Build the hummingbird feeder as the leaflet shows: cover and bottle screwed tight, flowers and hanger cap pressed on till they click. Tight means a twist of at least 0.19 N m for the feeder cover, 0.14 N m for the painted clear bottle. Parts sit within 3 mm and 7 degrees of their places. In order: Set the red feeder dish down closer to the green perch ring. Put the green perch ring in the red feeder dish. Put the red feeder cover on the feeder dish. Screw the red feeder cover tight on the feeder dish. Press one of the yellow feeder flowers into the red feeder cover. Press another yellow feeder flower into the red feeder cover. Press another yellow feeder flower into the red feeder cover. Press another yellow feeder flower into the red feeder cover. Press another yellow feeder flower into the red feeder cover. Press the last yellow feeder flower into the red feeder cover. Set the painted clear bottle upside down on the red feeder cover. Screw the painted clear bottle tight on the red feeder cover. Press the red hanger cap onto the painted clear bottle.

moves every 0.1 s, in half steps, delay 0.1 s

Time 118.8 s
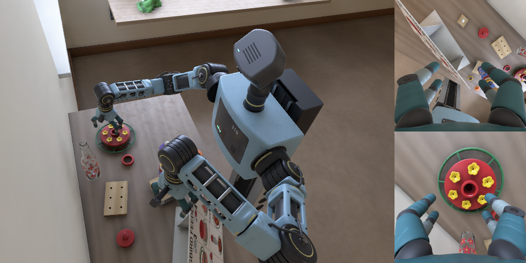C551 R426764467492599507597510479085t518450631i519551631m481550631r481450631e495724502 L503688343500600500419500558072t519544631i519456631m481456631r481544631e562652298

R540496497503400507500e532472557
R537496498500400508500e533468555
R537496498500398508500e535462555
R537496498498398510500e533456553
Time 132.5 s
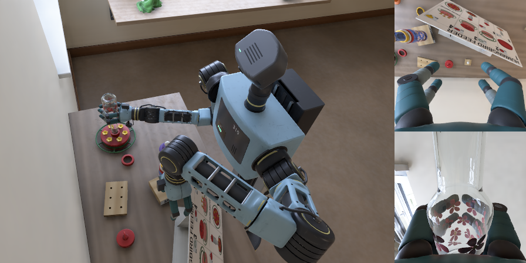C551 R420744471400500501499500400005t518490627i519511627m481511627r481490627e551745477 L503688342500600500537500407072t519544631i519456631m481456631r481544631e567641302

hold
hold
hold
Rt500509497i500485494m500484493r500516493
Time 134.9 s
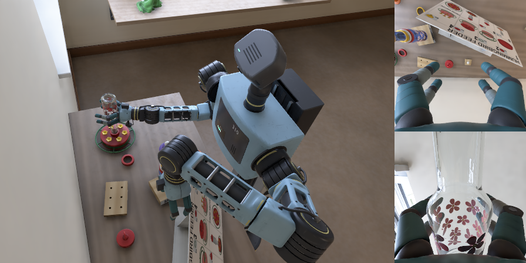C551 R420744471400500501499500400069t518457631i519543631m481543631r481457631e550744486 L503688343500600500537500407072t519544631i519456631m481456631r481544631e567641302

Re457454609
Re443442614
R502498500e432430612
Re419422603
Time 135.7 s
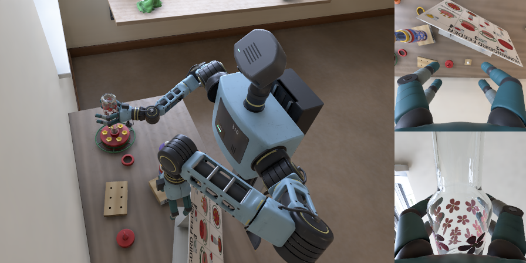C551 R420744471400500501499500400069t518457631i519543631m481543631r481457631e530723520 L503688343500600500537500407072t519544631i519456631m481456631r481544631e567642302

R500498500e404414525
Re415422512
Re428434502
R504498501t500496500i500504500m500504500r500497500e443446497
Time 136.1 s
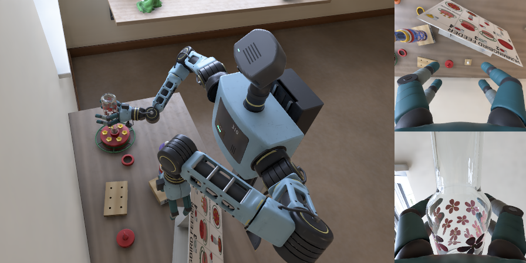C551 R420744471400500501499500400069t518457631i519543631m481543631r481457631e513707526 L503688343500600500537500407072t519544631i519456631m481456631r481544631e567642302

R520498502t500492500i500508500m500508500r500492500e465458500
R543498501r500493500
R566498500
R580498498
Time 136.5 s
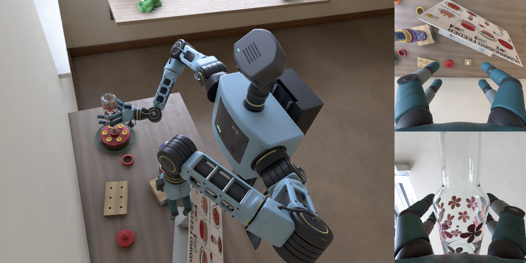C551 R424744471400500501499500400083t518450631i519549631m481549631r481451631e506699526 L503688343500600500537500407072t519544631i519456631m481456631r481544631e567641302

R585498497
R587500497
R586500499
R583500504
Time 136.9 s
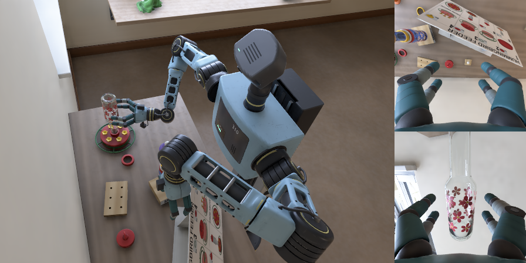C551 R438744471400500501499500400085t518449631i519550631m481550631r481450631e507695527 L503688343500600500537500407072t519544631i519456631m481456631r481544631e567641302

R567500532
R547500566
R527498596
R518500611
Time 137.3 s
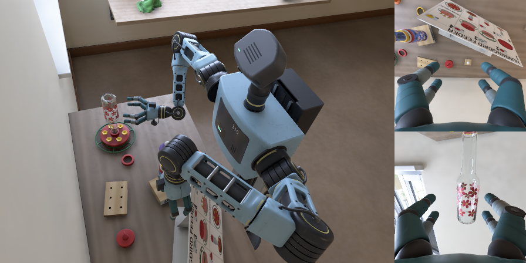C551 R449744480400500500500500400085t518449631i519551631m481550631r481450631e505684528 L503688343500600500537500407072t519544631i519456631m481456631r481544631e567641302

R510498601
R507498577
R506498546
R503500521
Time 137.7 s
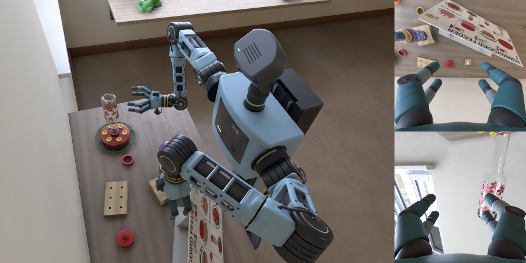C551 R451744494400500500500500400085t518449631i519551631m481550631r481450631e501675526 L503688343500600500537500407072t519544631i519456631m481456631r481544631e567641302

hold
R502500500
hold
hold
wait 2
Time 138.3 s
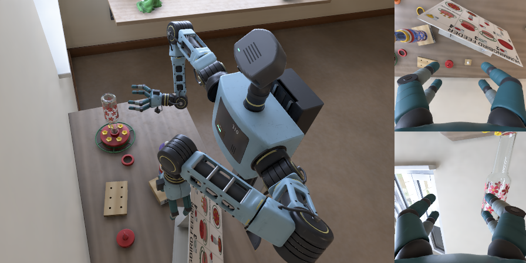C551 R451744496400500501499500400085t518449631i519551631m481550631r481450631e501674526 L503688343500600500537500407072t519544631i519456631m481456631r481544631e567641302

R503498497
hold
hold
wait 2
B500495497
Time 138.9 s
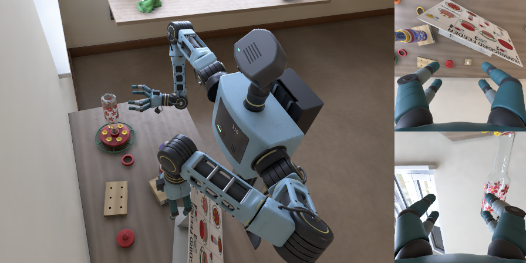C551 R451744495400500501499500400085t518449631i519551631m481550631r481450631e501674526 L503688343500600500537500407072t519544631i519456631m481456631r481544631e567641302

B501485490
B502472482
B503461474
B503451468
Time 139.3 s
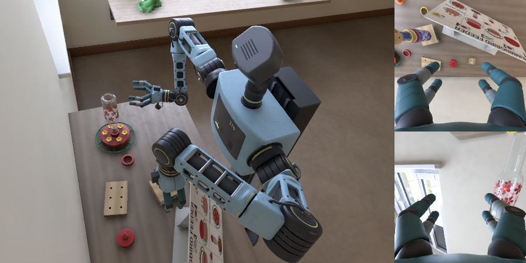C551 R451743505400500504496500400085t518449631i519551631m481550631r481450631e501674533 L498688350500600501533501406072t519544631i519456631m481456631r481544631e562641307

B503444463
B503440460
B503439459
B502440461
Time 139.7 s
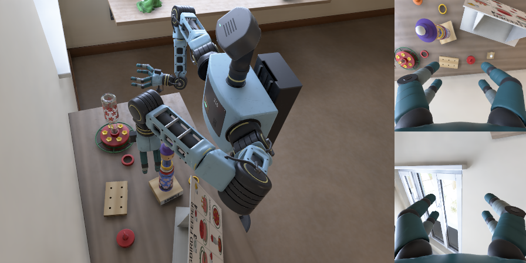C551 R450744540401500515485500401085t518449631i519551631m481550631r481450631e504674559 L480688381500600500523500403072t519544631i519456631m481456631r481544631e541641329

B502445464
B503453469
B503463475
B502475483
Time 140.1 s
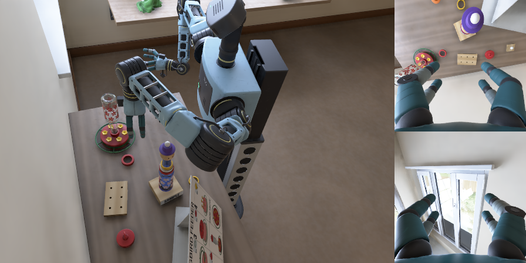C551 R454744572403500524476500403085t518449631i519551631m481550631r481450631e509674586 L468688411500600499513499401072t519544631i519456631m481456631r481544631e523641353

B500488492
R504496494
hold
hold
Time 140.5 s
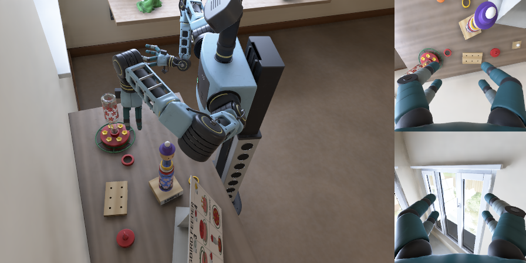C551 R455744577404500527473500404085t518449631i519551631m481550631r481450631e511674594 L466688416500600500511500401072t519544631i519456631m481456631r481544631e518642361

hold
hold
hold
hold
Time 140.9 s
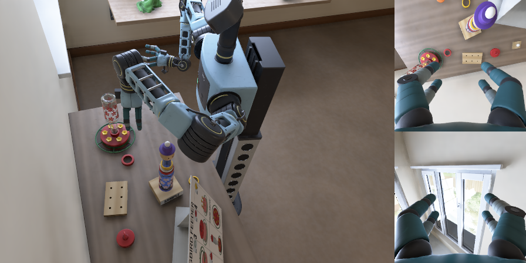C551 R455744578404500527473500404085t518449631i519551631m481550631r481450631e511675594 L466688417500600500511500401072t519544631i519456631m481456631r481544631e518641361

hold
hold
hold
hold
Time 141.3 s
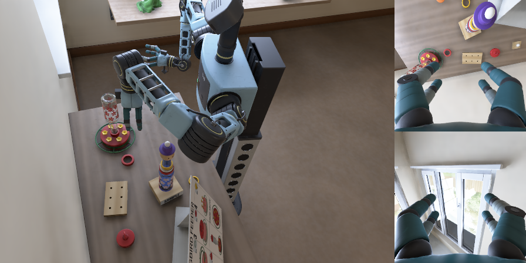C551 R455744577404500527473500404085t518449631i519551631m481550631r481450631e511675594 L466688416500600500511500401072t519544631i519456631m481456631r481544631e518641361

L493506516
L479516535
L460528564
L445536584
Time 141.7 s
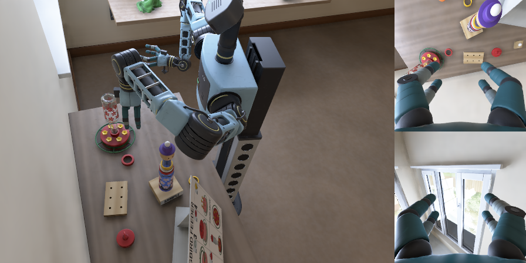C551 R455744577404500527473500404085t518449631i519551631m481550631r481450631e511675594 L464690420501600500511500401072t519544631i519456631m481456631r481544631e515641363

L434542601
L430546609502502502500
L428550613
L428550615
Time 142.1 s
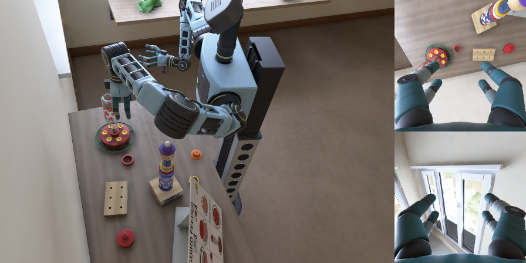C551 R455744578404500527473500404085t518449631i519551631m481550631r481450631e511675594 L452697437501600499511499401072t519544631i519456631m481456631r481544631e502639376

L428550615
L428548613502502504500
L432546607
L440542594
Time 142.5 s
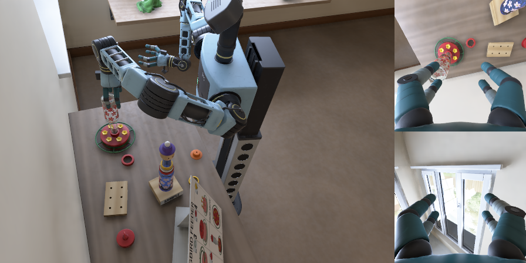C551 R455744578404500527473500404085t518449631i519551631m481550631r481450631e511674594 L439706457502600499510499401072t519544631i519456631m481456631r481544631e489643396

L453532574
L468522553
L483512529
hold
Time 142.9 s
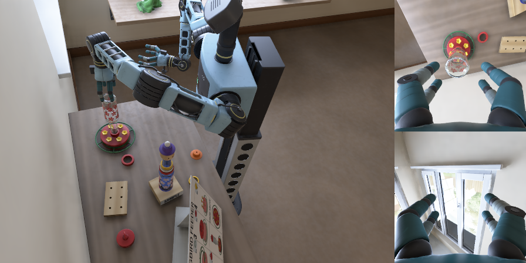C551 R455744578404500527473500404085t518449631i519551631m481550631r481450631e511674594 L431711470501600500510500400072t519544631i519456631m481456631r481544631e483651412

hold
hold
hold
L502498500
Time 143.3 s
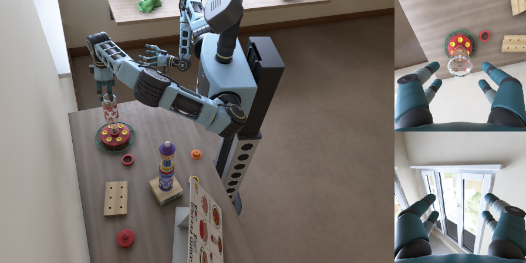C551 R455744577404500527473500404085t518449631i519551631m481550631r481450631e511674594 L431712471500600500510500400072t519544631i519456631m481456631r481544631e482652414

L502500500500498500500t500496500i500504500m500503500r500496500
L502512500500488500500t500494500i500509500m500510500r500490500
L502526498500476500500t500497500i500503500m500503500r500497500
L502538498500472500500t500492499i500511499m500512499r500488499
L502542498500476500500t500501500i500499500m500498500r500502500
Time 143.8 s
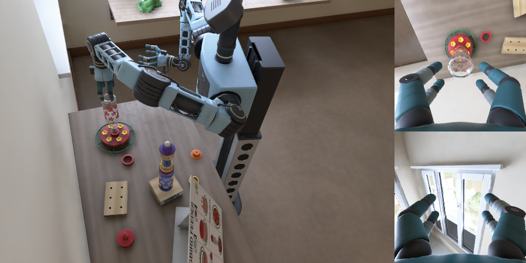C551 R455744578404500527473500404085t518449631i519551631m481550631r481450631e511675594 L430713471500600500516500401062t519540631i519461631m481462631r481538631e482652414

L502544500500486500500
L502542498i500495500
L502540498t500501500
L504536498
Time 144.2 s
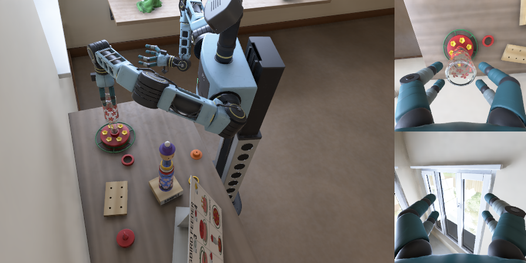C551 R455744578404500527473500404085t518449631i519551631m481550631r481450631e511674594 L430721471500600500526500404062t519540631i519461631m481461631r481539631e481655414

L504524498
hold
hold
hold
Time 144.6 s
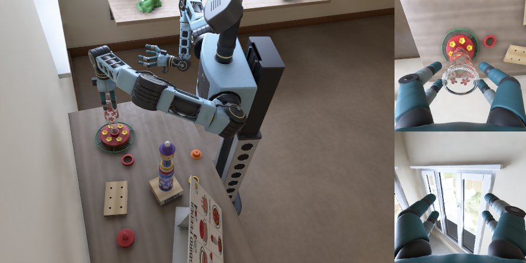C551 R455744578404500527473500404085t518449631i519551631m481550631r481450631e511674594 L430726471500600500526500404064t519540631i519460631m481460631r481540631e480657414

Lt500494500i500506500m500506500r500494500
Lt500488500i500512500m500512500r500488500
Lt500488500i500512500m500512500r500488500
Lt500489500i500512500m500512500r500488500
Lt500496499i500506499m500508498r500492499
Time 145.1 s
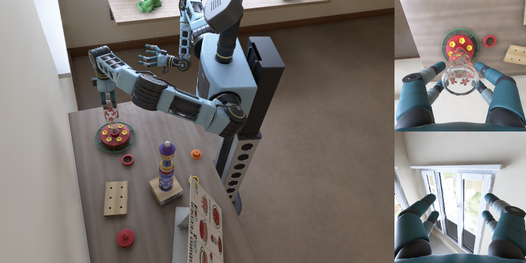C551 R455744578404500527473500404085t518449631i519551631m481550631r481450631e511675594 L430726471500600500526500404047t519531631i519468631m481468632r481532631e480657414

Lt500486496i500522494m500525493r500477494
Lt500476491i500536485m500538484r500463485
Lt500474490i500538483m500541482r500460482
Lr500461483
Lt499476492
Lm500539483
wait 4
L502496498
hold
hold
L504496498
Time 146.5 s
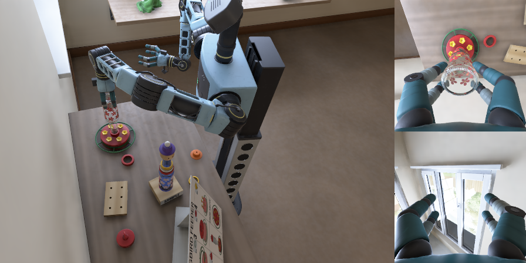C551 R455744578404500527473500404085t518449631i519551631m481550631r481450631e511674594 L430726471500600500526500404041t520528630i519471631m481470631r481530631e480657414

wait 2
L504502498
L504508498500506500500
L504508498500546500500
L502508498500594500500
L502508498500630500500
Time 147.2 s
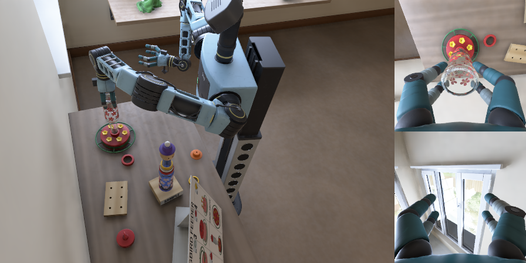C551 R455744577404500527473500404085t518449631i519551631m481550631r481450631e511675594 L431726471500600500513500401041t520528630i519471631m481470631r481530631e480658413

L502508498500644500500
L502508498500646500500e496516496
L502508498500646500500
L502508500498646500500
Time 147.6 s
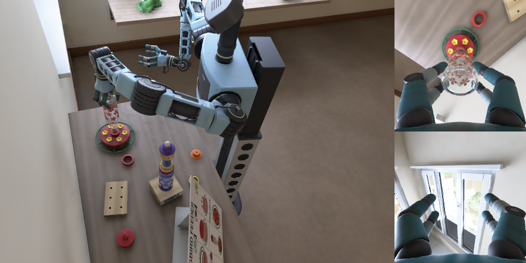C551 R455744577404500527473500404085t518449631i519551631m481550631r481450631e511675594 L430726471500600500444500417041t520528630i519471631m481470631r481530631e479660412

L502508500498646500500
L502508500500646500500
L504508498500646500500
L504506498500648500500
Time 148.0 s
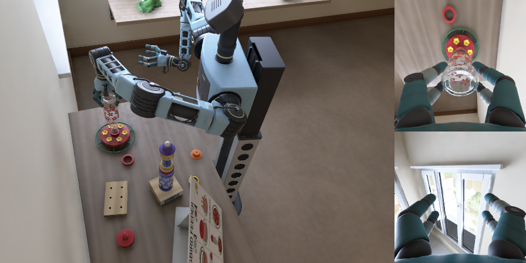C551 R455744577404500527473500404085t518449631i519551631m481550631r481450631e511675594 L430727471500600500401500489041t520528630i519471631m481470631r481530631e479662412

L504508498500648500500
L504508500500646500500i501537484m501539483r501462483
L504508498500646500500t498477492i501537484m501539483r501462483
L504508498500646500500i501537484m501539483r501462483
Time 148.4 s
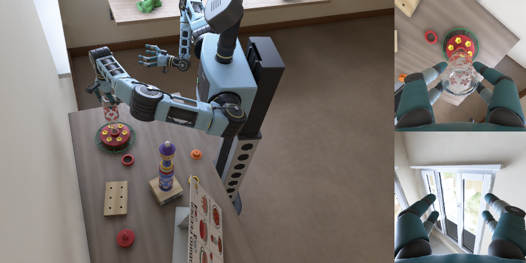C551 R455744578404500527473500404085t518449631i519551631m481550631r481450631e511675594 L430727471500600500428500569041t520528630i519471631m481470631r481530631e478665411

L504508498500646500500i501537484m501539483r501462483
L504508498500646500500i501537484m501539483r501462483
L504508498500646500500i501537484m501539483r501462483
L504508498500646500500i501537484m501539483r501462483
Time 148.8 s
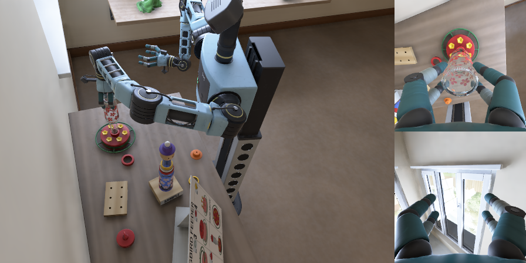C551 R455744578404500527473500404085t518449631i519551631m481550631r481450631e511675594 L430727471500600500506500600041t519528630i519471631m481470631r481530631e477667410

L504508498500646500500i501537484m501539483r501462483
L504508498500648500500i501537484m501539483r501462483e496508504
L502508498500648498500i501537484m501539483r501462483
L502508498500646498500i501537484m501539483r501462483
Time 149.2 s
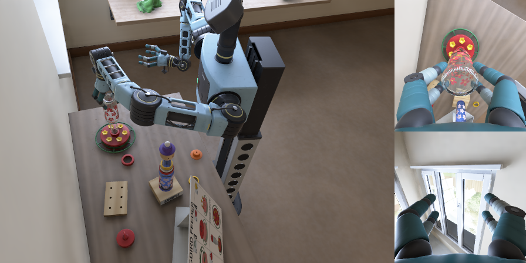C551 R455744578404500527473500404085t518449631i519551631m481550631r481450631e511675594 L430727471499600500580501560041t519528630i519471631m481470631r481530631e477669410

L502508498500646498500i501537484m501539483r501462483
L502508498500646500500i502537484m501539483r501462483
L502506496500638500500i502537484m502539483r502462483
L502506496500598500500i502537484m502539483r502462483
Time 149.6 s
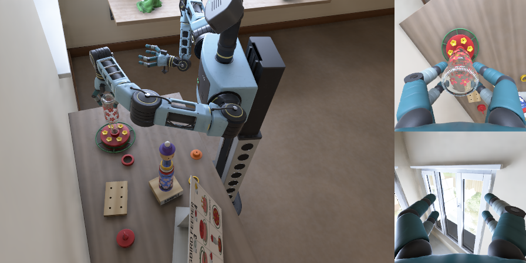C551 R455744578404500527473500404085t518449631i519551631m481550631r481450631e511675594 L430727471500600500597500477041t519528630i519471631m481470631r481530631e477670410

L502506498500552498500i502537484m502539483r502462483
L502506498i502537484m502539483r502462483
Li502537484m502539483r502462483
Li502537484m502539483r502462483
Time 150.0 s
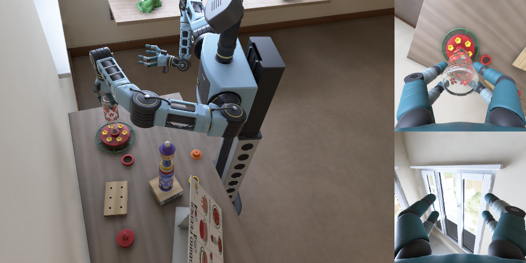C551 R455744578404500527473500404085t518449631i519551631m481550631r481450631e511675594 L430727471500600500579500439041t519528630i519471631m481470631r481530631e477671410

L502506498500500500500i502537484m502539483r502462483
L502500498i502537484m502539483r502462483
L502496498t499482495i501529489m501531489r501470489
Lt500494499i500510498m500511498r500489498
L502496498t500501500i500499500m500499500r500501500
L504496498t500503500i500497500m500497500r500503500
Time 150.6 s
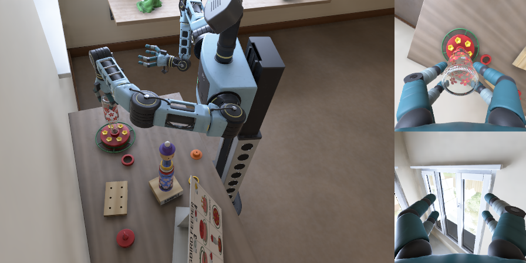C551 R455744578404500527473500404085t518449631i519551631m481550631r481450631e511674594 L430727471500600500579500438044t519530630i519470631m481468631r481531631e477671410

Lt500504500i500495500m500495500r500504500
Lt499507500i500492500m500493500r500507500
Lt499507501i500493500
Lt500504501i500496500m500497500r500504500
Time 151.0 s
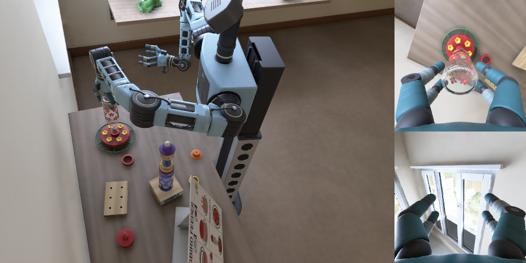C551 R455744578404500527473500404085t518449631i519551631m481550631r481450631e511674594 L430726471500600500579500438055t519536630i519464631m481463631r481536631e477671410

L502500498500492500500i500499500r500501500
L502500498500452500500m500501500
L502500498500406500500
L504498498500372500500
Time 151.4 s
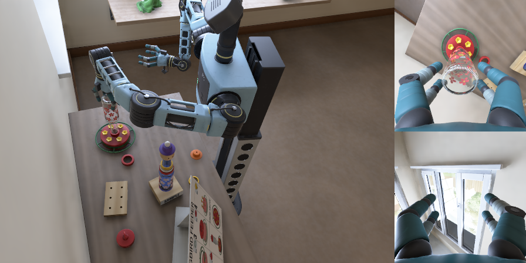C551 R455744578404500527473500404085t518449631i519551631m481550631r481450631e511674594 L430727471500600500587500451060t519538631i519462631m481462631r481538631e477671410

L504498498500358500500
L504498498500356502500
L502498498500354502500e502484504
L502498498500356500500
